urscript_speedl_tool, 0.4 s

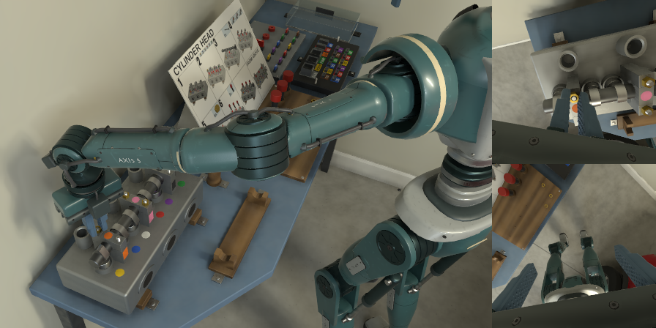R 442 526 1090, 0 100 0, 88 0 47, 110. L -232 773 562, 0 100 0, 74 0 68, 12. Base. Camera 942, 5 72 69, 100 -7 0

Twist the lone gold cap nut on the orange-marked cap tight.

speedl(in_tool([0.000, 0.000, 0.000, 0.00, 0.00, 0.00]), a=5) # right
rq_move(0) # right
speedl(in_tool([0.000, -0.001, 0.000, 0.00, 0.00, 1.73]), a=5) # left
rq_move(255) # left
set_base([0.000, 0.000, 0.000])
